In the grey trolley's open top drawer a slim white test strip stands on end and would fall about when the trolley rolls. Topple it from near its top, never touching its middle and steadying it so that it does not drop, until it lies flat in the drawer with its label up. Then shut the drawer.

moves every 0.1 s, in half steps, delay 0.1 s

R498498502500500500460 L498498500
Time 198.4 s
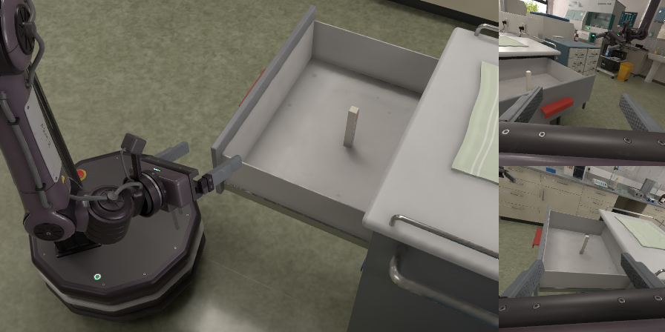C554 R484701404564529572577464447110e430608374 L479711538522507403403490477110e400655622

R505500510500504502460
R514504521500512506460 L498500502
R527508534503520510500
R536512543503528514500
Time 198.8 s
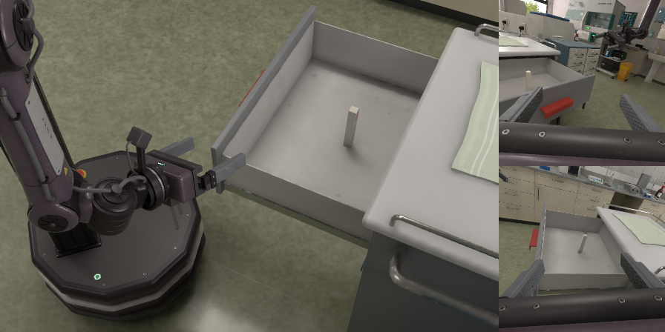C554 R488703408568531566573468439095e430607374 L479711538522507403403490477110e400655622

R542514549503530518460
R542514551503530518460
R540514551503532518470
R540516551503532518500
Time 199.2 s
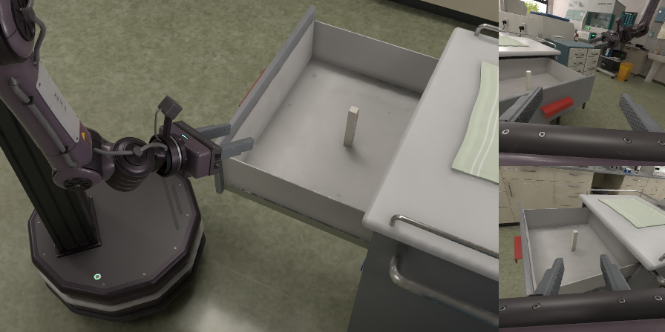C554 R498706420578539550560480423037e431606374 L479711538522507403403490477110e400655622

R540516549503530516500
R540516549503530516500
R540516549503532518500
R540516549503532518500
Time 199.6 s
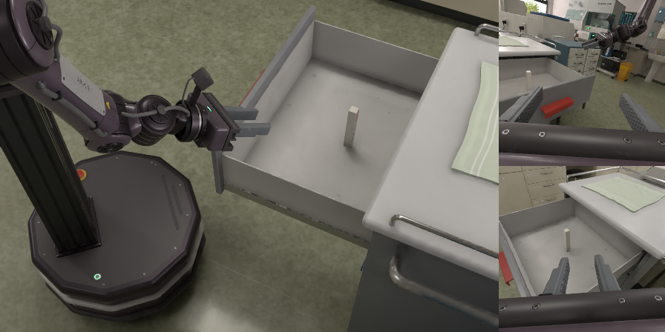C554 R507710431582548532542489410036e436612374 L479711538522507403403490477110e400655622

R540518547503532518500
R540518547503532518500
R538518549503532518500
R538520547503532516500
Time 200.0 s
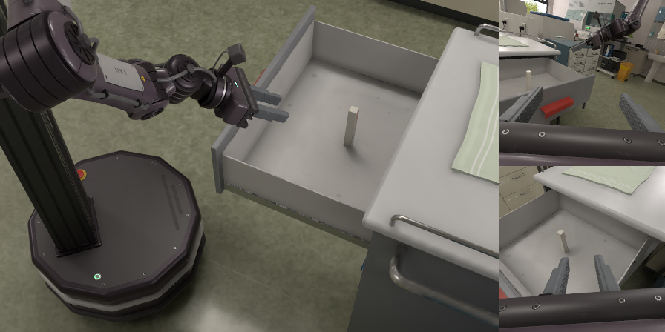C554 R517715442580559514520497402036e446623375 L479711538522507403403490477110e400655622

R538520545503530516500
R536520545503528516500
R533518541503528516500
R529516536503526514500
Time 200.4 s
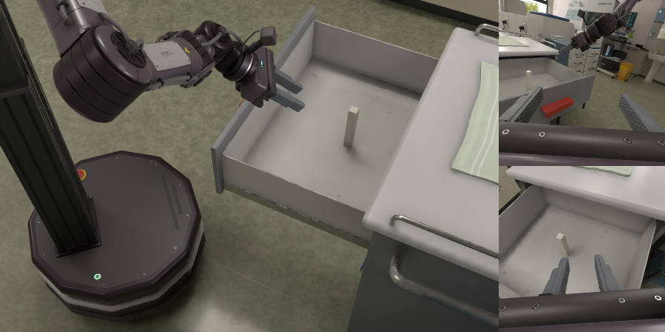C554 R525719451575567501501500400036e456631380 L479711538522507403403490477110e400655622

R526514530503522512500
R527516532503522512500
R531520534501524514500e552580568
R533526537503528516500e545594581
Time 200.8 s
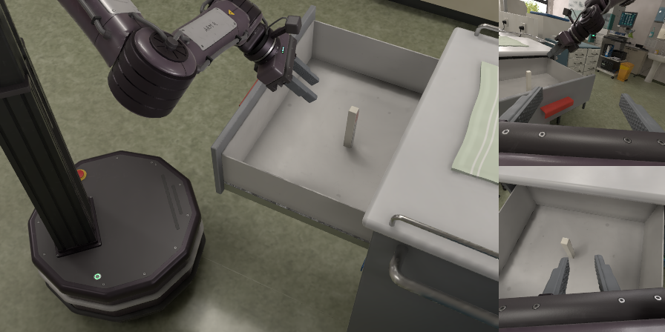C554 R533723460567574488480502402036e471645393 L479711538522507403403490477110e400655622

R535532539503530518500
R539532541503530518500
R537534533503526516500
R532534525501520512500
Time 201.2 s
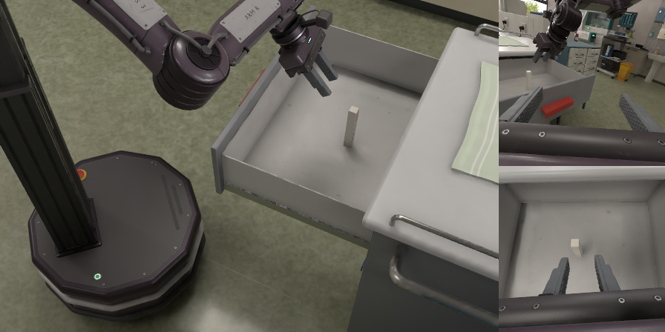C554 R542730469552582477459501409036e480660413 L479711538522507403403489477110e400655622

R525528512500512506500
R516520503500506502500
R508510497
R500502498
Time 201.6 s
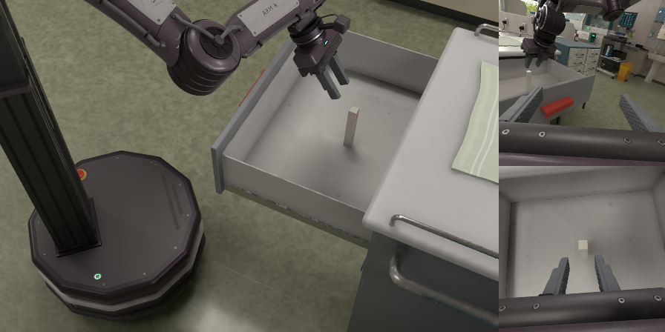C554 R547735471548584474453499412036e482662419 L479711538522507403403490477110e400654622

hold
hold
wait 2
R496496498
hold
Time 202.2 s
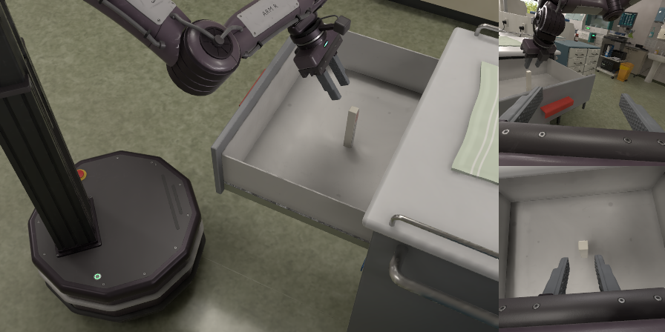C554 R547735470548584474453499411036e482662419 L479711538522507403403490477110e400655622

hold
R498498498
hold
R498498498502500500493
R505510494
R515526487
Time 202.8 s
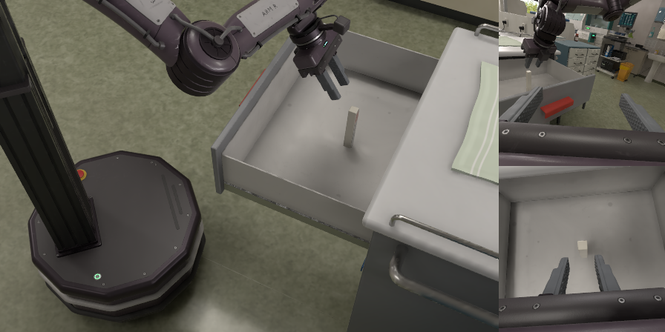C554 R547736470548584475453500411036e481662418 L479711538522507403403490477110e400655622

R523536484
R525538484500500500500
R519534486
R513526491
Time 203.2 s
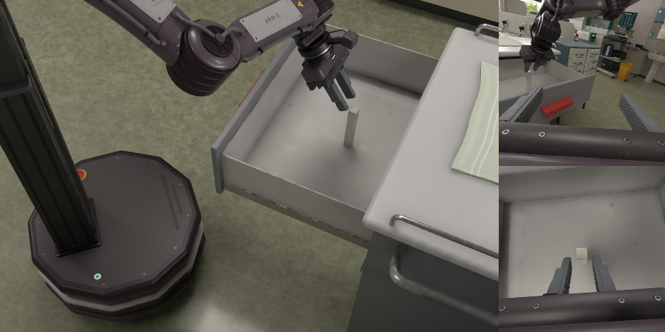C554 R552744467548584474453500412029e482661419 L479711538522507403403490477110e400655622

R509518493
R506512496
R502504498
hold
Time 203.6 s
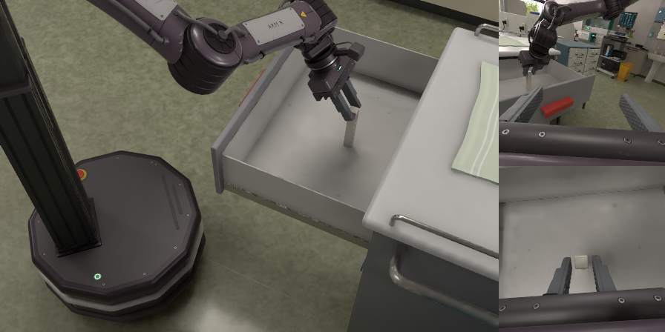C554 R554748465548584474453500412029e482661419 L479711538522507403403490477110e400655622

hold
R498498498500500500497
R498498498500500500496
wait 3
R498498500500500500497
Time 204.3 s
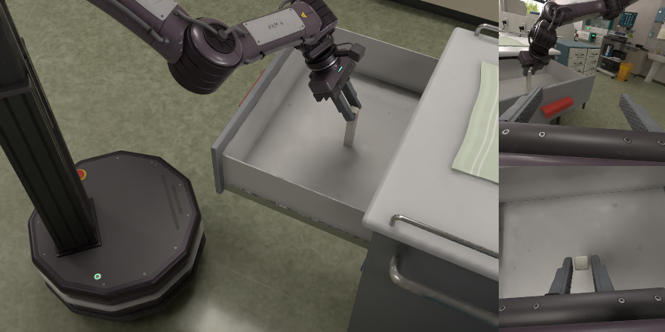C554 R554748465548584475453500412025e482661419 L479711538522507403403490477110e400655622

hold
R498498498500500500497
hold
R498500498500500500497
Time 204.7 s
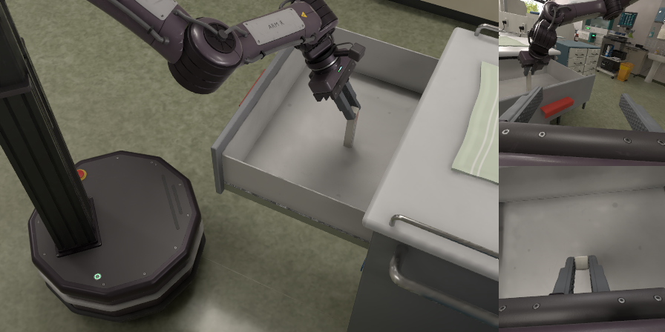C554 R554748465548584474453500412019e482661419 L479711538522507403403490477110e400655622

hold
hold
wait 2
R492500503497500492496
R485502507493500487509
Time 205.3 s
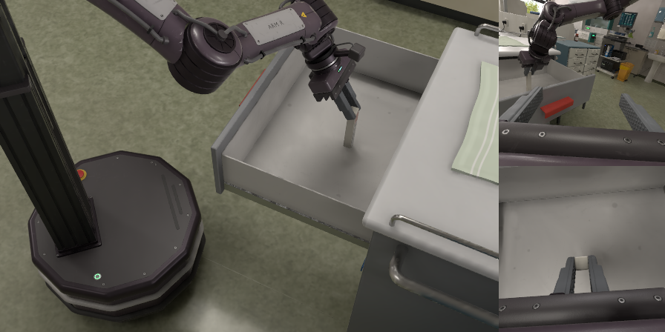C554 R554748465549583474453500412018e482662419 L479711538522507403403490477110e400655622

R477502510493500485500
R473504512493500487500
R467506515
R461510519502500504500
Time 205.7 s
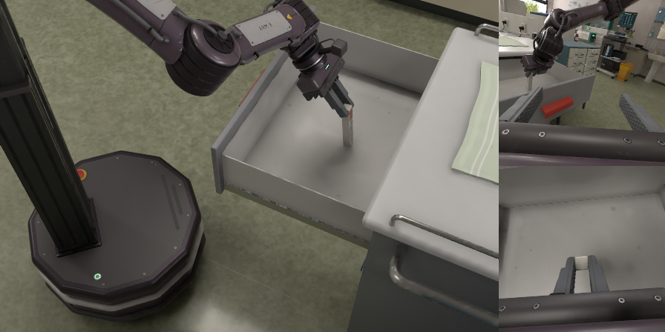C554 R550748468558576469453500412018e481663419 L479711538522507403403490477110e400655622

R457516519507500515509
R455520520512500523500 L498498498
R455526520516500529500
R454532522517500533500
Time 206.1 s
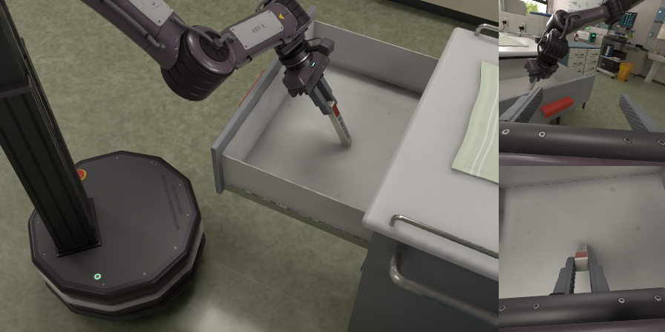C554 R542751472550582473453500412018e479666420 L479711538522507403403490477110e400655622

R458538521517500533500
R463542517517500531500
R467544515517500531500
R473544512517500531500
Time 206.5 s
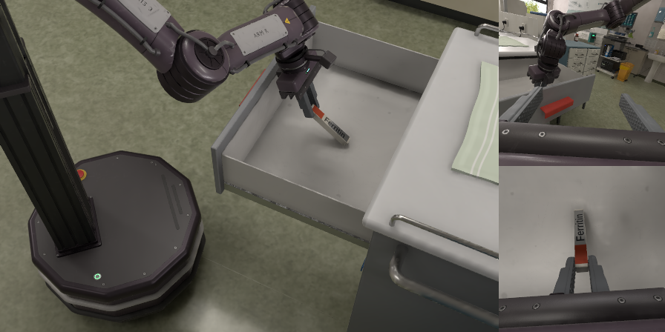C554 R532761477526596486453500411018e477671424 L479711538522507403403490477110e400655622

R481540508516500529500
R486534505514500525500
R490530505509500517500
R494524502505500510500
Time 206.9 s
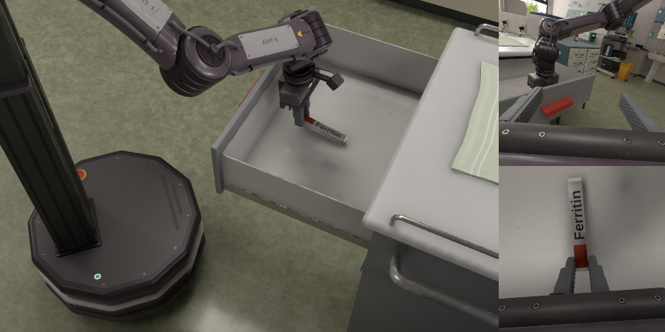C554 R528769479507600496454500411018e478672428 L479711538522507403403490477110e400655622

R496516498502500506500
R496510498502500504500
R498504498
hold
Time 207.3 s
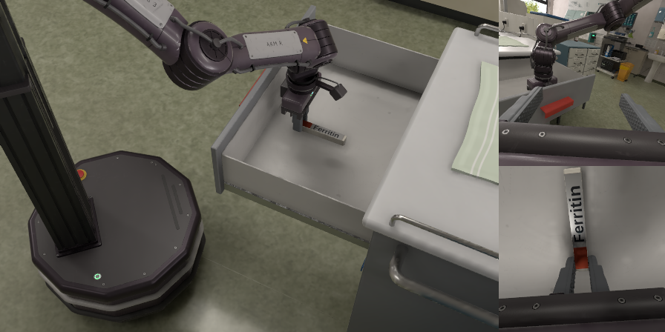C554 R527773480501600499454500411018e478673431 L479711538522507403403490477110e400654622

hold
R498502498500500500512
hold
hold
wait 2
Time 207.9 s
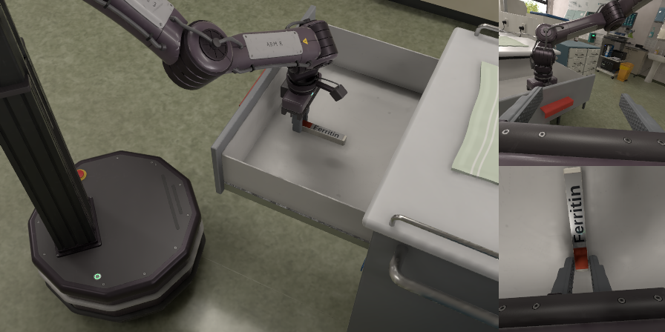C554 R527774480501600499454500411029e478673432 L479711538522507403403490477110e400655622

hold
hold
hold
R498474498
R498446498
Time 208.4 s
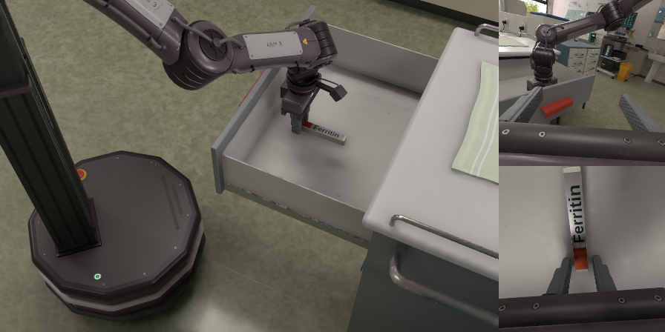C554 R527772480501600499454500411030e478672430 L479711538522507403403490477110e400655622

R500420498500498498500
R500402498500496496500
R502390500500494494500e518464472
R500390500497492492500e530446472
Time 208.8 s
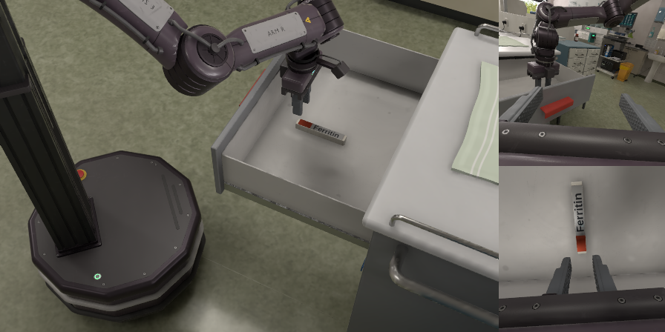C554 R528751480504600499456501410030e480667423 L479711538522507403403490477110e400654622

R490394505497486486500e531436467
R475404512497480482500e525436468
R446428522496476480500e520444476
R422454532496474476500e517454489
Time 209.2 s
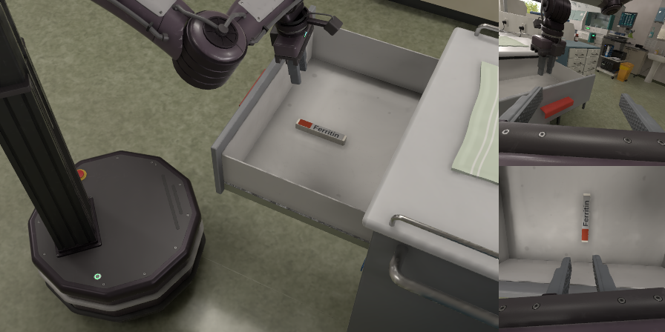C554 R524732482516599499467504406030e484656416 L479711538522507403403490477110e400655622

R411476539496474476500e521464506
R405490542496474478500e526472530
R405504542496474476500e530484550
R411516539496474476500e523510564
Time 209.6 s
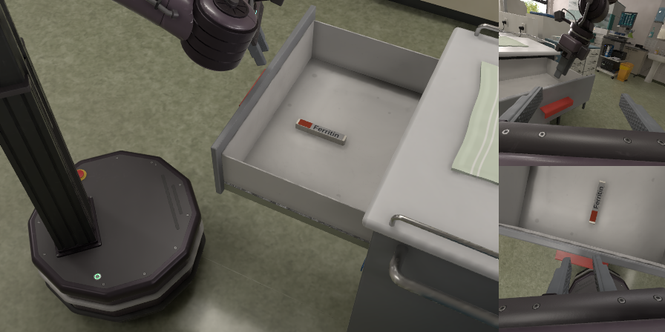C554 R501728492536593501490505401030e491647420 L479711538522507403403490477110e400654622

R425538534496474476500e507536564
R438558529496474476500e496546552
R463578517496478480500e497526534
R486590505499482484500e511490531
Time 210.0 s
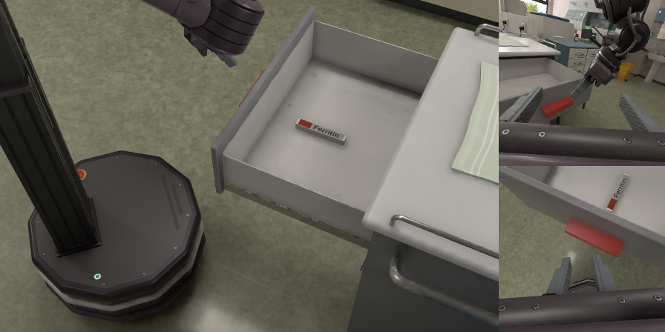C554 R488741498551586506510501401030e491655432 L479711538522507403403490477110e400654622

R504582496499486488500e521470542
R511566493499490492500
R512548495
R508530495500498498500
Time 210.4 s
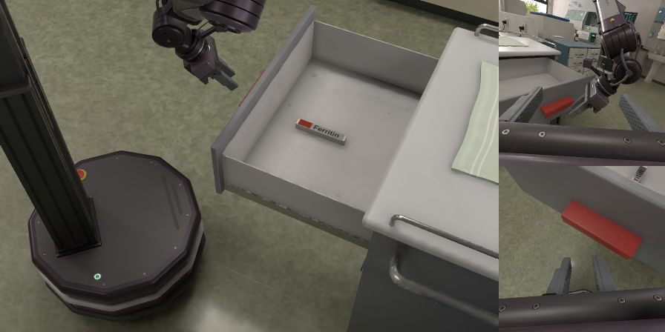C554 R490757498556582510517500402030e494650442 L479711538522507403403490477110e400655622

R504516496
hold
hold
hold
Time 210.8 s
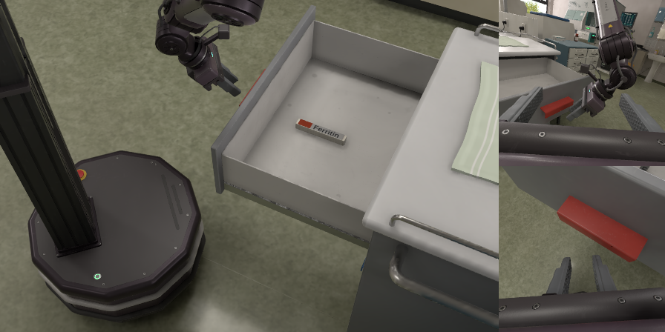C554 R491759497557582510518499402030e494650443 L479711538522507403403490477110e400654622

R511498491
R525498484
R531498481502500500500e509474487
R534500479502500498500e504482478
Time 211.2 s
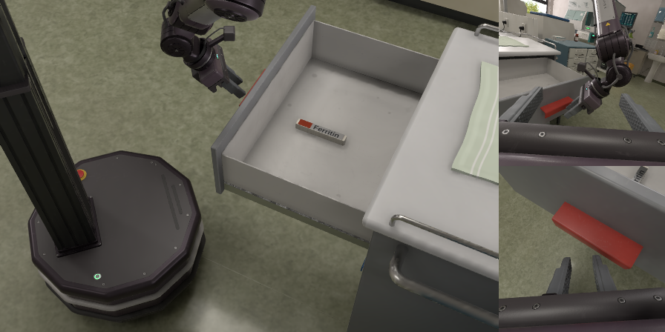C554 R495759495556582510518500402029e496647442 L479711538522507403403490477110e400654622

R558500467500500496500e503480462
R579500456500500494500e500478448
R592500448501502492500e495480440
R590500449502500494500e489488439
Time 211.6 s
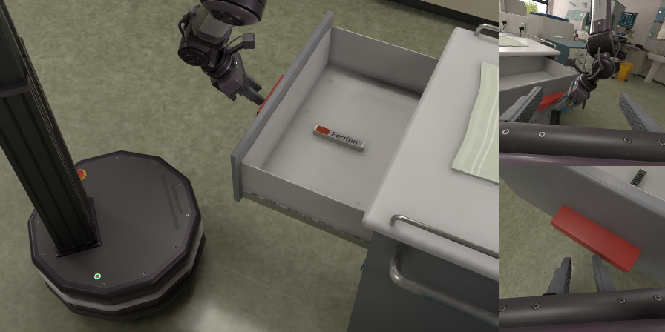C554 R507759489559580511518500402029e496643435 L478711538522507403403490477110e400655622

R588500451500500494500e483500439
R586500451501502492500e477508440
R586500451501500492500e473514444
R586500451499500492500e472518450
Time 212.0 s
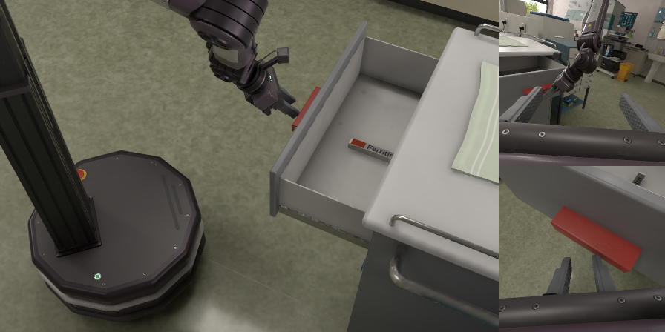C554 R528759478563577512518500402030e491643419 L479711538522507403403490477110e400654622

R586500451500504494500e473522458
R588498451502506494500e475522470
R588498449501508492500e485516485
R588498449499512492500
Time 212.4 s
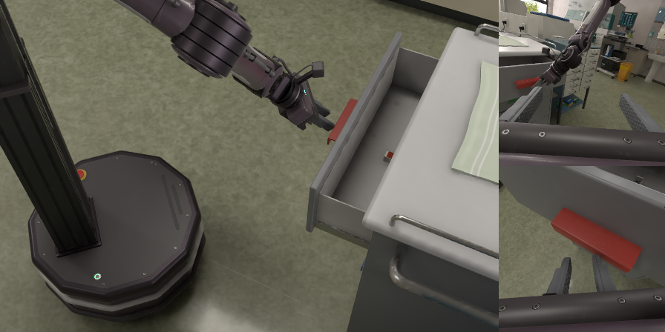C554 R547759468566574511515501401029e486647412 L479711538522507403403490477110e400654622

R586498451499514492500
R584498451499512492500
R573498456500510494500
R557498465500508496500
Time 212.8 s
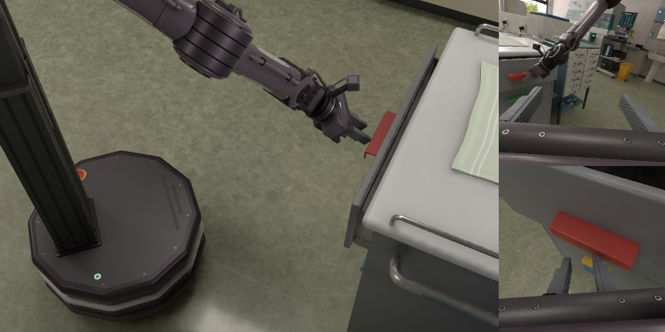C554 R565759459570571505507500400030e487649415 L479711538522507403403490477110e400655622

R538500475500506496500
R523498482
R511498493
R506496500
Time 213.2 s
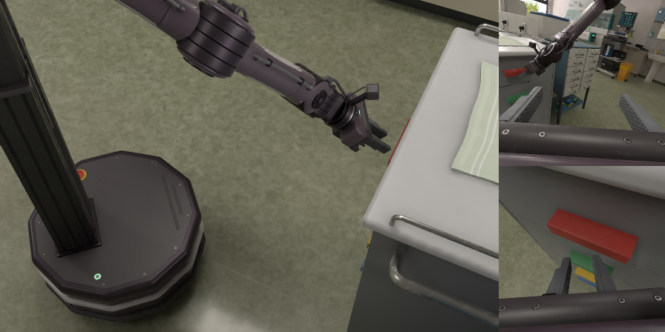C554 R572759454572570503504500400030e487651417 L479711538522507403403490477110e400654622

R502498500
hold
hold
hold
R481496508500500500540
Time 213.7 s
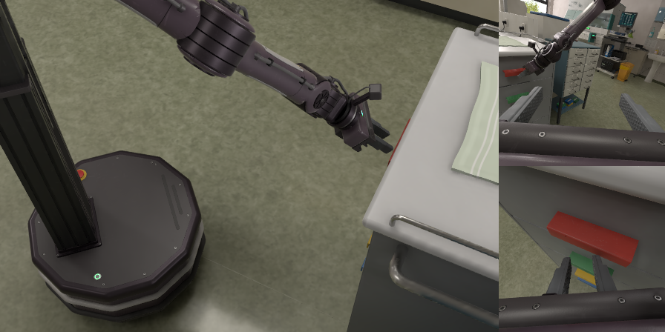C554 R572759455572570503504500400030e487651417 L479711538522507403403490477110e400654622

R461494517500500500540
R446486526500498502540
R434480533498496506540
R433472536499494510540
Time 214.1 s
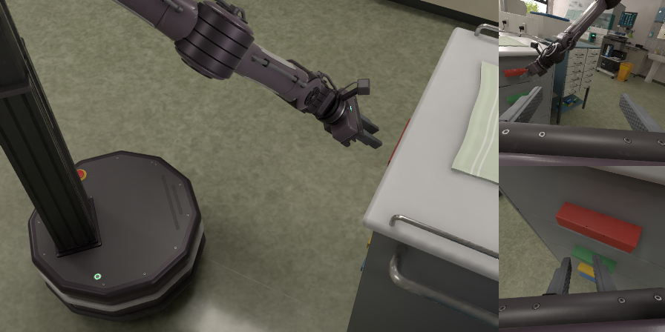C554 R565758458571570503505500400032e487649414 L479711538522507403403490477110e400654622

R436466533499492512540e498472478
R448464526499490510540e501470482
R458468521499492510535
R469476515499494508500
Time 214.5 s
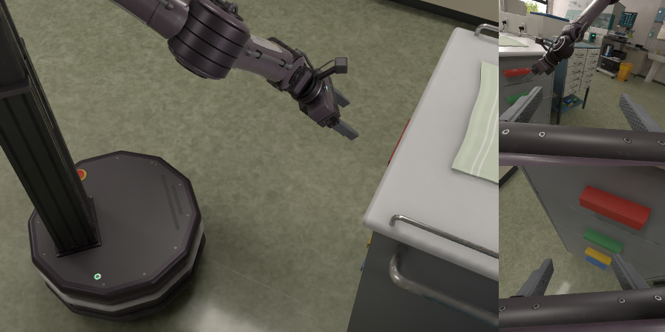C554 R551750466564576507511500401097e485642407 L479711538522507403403490477110e400655622

R481482508500496506500
R490490505500498504500
hold
hold
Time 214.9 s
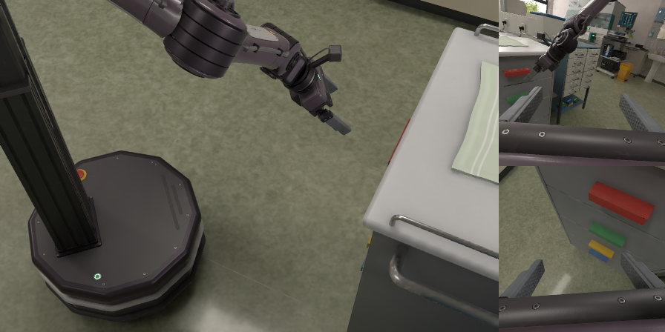C554 R547747468561579508514500401110e485640406 L479711538522507403403490477110e400655622

hold
hold
R498498498
hold
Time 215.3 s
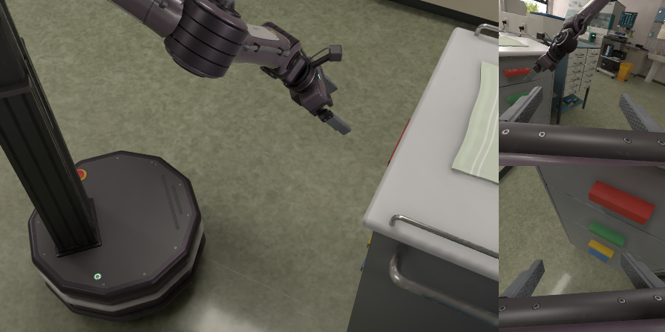C554 R547747468561579508514500401110e485640406 L479711538522507403403490477110e400655622

hold
hold
hold
hold
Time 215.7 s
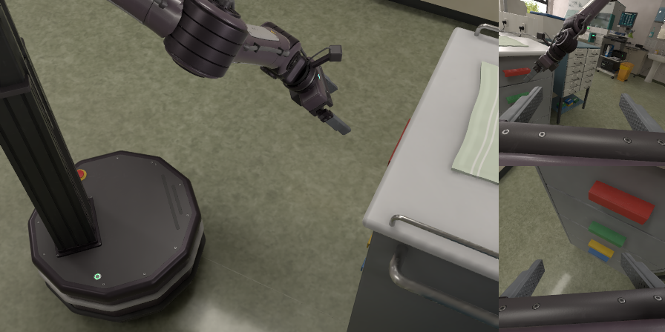C554 R547747468561579508514500401110e485640406 L479711538522507403403490477110e400655622

done
